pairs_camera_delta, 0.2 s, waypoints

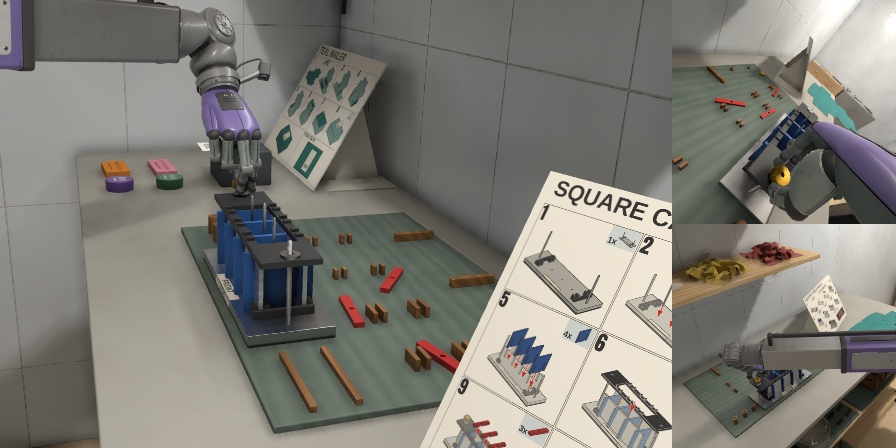R -138 -63 1101, -3 95 32, 44 30 -85, 19, tips 15 28 122, 24 62 123, 6 63 123, -8 29 64, -17 31 56. Base. Camera 1229, 4 -95 -32

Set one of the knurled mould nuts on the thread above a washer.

position x=+1 y=-1 z=-1 rotation rx=-0.4 ry=+0.3 rz=+0.4 grip=-15 thumb thumb_x=+3 thumb_y=+17 thumb_z=-6 index index_x=-1 index_y=-7 index_z=-2 middle middle_x=-1 middle_y=-8 middle_z=-3 ring ring_x=+0 ring_y=+0 ring_z=-1 little little_x=+1 little_y=+0 little_z=+1 | base forward=+0 left=+0 turn_left=+0.0
